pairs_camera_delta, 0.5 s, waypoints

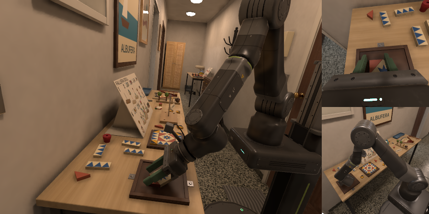R -35 210 512, -78 58 23, 6 -29 96, 48. Camera 389, 9 -95 -29

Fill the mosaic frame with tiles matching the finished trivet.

position x=-6 y=-22 z=-6 rotation rx=-0.6 ry=+0.4 rz=+1.2 grip=-5
